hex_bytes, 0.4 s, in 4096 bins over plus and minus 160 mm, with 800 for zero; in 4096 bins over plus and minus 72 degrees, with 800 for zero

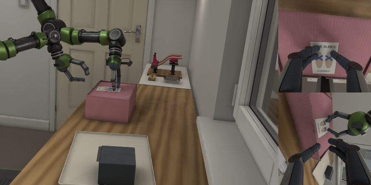R -230 381 1565, 88 47 -9, 47 -88 -4, 20, tips 0 -19 145, 12 18 146, -12 18 146. L -81 424 1584, 7 100 -1, -11 0 -99, 29, tips 0 24 146, 12 -20 146, -12 -23 147. Base. Camera 555, 2 27 96, 100 -9 0

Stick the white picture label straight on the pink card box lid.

8008007FA800800800D7F80080080080080080080080080063680E7EB800800800F1A80072F7B88008747D98008D07BC800800800
